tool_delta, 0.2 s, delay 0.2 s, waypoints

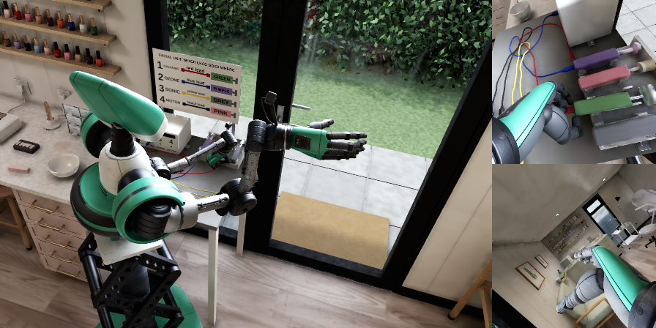R 285 589 843, 88 5 48, 48 -22 -85, 96, tips 15 -12 123, 21 106 124, 4 106 125, -13 107 122, -28 104 102. L -39 1258 1471, 33 91 25, 94 -31 -13, 13, tips 17 -27 106, 17 -68 109, 6 -43 75, -10 -39 65, -21 -39 59. Base. Camera 1294, 4 65 76, 100 -6 0

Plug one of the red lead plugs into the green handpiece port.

R500500500500500500500 L489497497501500501499t500499500i500502499m500499502r500500500l500500500
